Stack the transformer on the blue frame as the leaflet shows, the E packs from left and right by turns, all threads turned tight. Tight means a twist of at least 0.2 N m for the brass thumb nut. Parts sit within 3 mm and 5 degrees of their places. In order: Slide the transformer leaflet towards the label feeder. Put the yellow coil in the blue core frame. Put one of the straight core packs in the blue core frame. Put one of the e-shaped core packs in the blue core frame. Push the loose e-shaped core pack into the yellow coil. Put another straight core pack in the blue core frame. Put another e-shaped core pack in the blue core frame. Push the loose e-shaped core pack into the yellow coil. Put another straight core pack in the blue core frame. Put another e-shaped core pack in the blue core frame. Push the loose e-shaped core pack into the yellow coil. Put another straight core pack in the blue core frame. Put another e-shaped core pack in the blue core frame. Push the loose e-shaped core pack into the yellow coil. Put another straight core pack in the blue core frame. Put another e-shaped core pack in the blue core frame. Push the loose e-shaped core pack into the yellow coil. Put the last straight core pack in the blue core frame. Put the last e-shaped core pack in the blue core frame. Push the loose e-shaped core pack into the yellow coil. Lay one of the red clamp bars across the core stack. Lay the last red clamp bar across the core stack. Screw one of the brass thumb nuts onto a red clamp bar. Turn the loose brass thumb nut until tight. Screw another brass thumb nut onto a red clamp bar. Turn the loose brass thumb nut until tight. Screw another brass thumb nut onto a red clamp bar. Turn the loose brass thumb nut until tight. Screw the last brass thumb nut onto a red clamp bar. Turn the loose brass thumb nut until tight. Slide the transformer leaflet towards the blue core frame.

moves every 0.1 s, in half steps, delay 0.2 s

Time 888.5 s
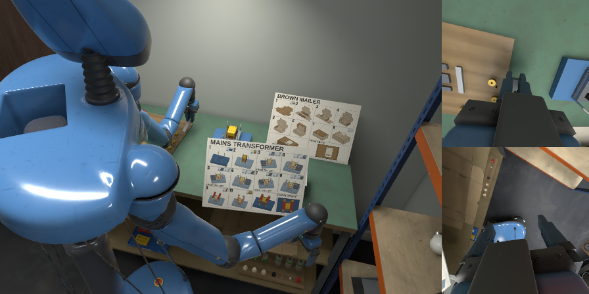C540 R583761408500600500537500407094e508718383 L471746593504599510595499469015e441716518

L603474485496496497500
L601474488496496498500
L601476488492496501500
L595476486487498506500
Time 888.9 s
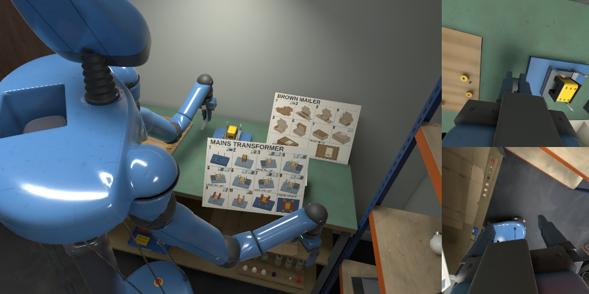C540 R583761408500600500537500407094e508718383 L491741591506600507596497472015e453709521

L577478487483498508500
L555484487483498510500
L529490492489498507500
hold
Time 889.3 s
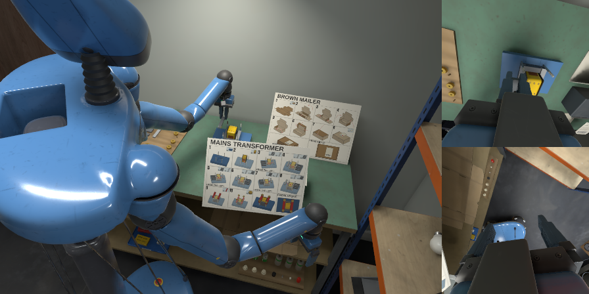C540 R583761408500600500537500407094e508718383 L514736587502600498597498475015e466696526

hold
hold
hold
hold
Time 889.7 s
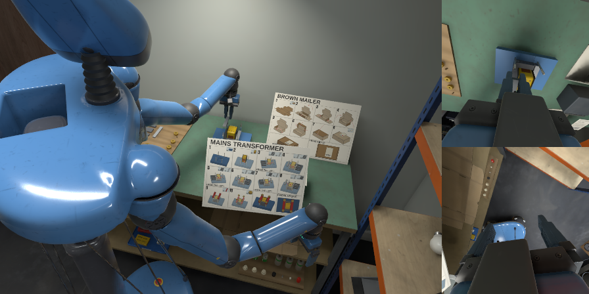C540 R583761408500600500537500407094e508718383 L518735586498600493597500476015e470690529

R500504500 L500504498
R500512500e500514500 L500512498e500512500
R498520500e500524500 L498520500e500522502
R498518500e500522500 L498516500e500520502
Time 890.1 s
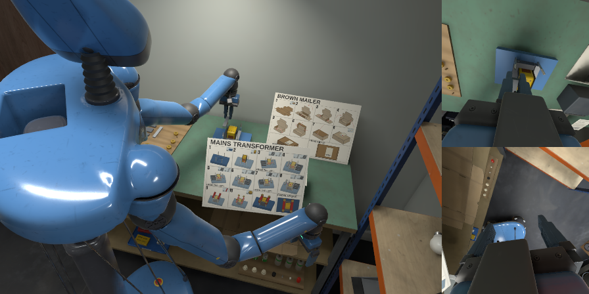C540 R583762408500600500537500407094e508718383 L518735586498600493597500476015e470690528

L500504500
hold
hold
R500500498
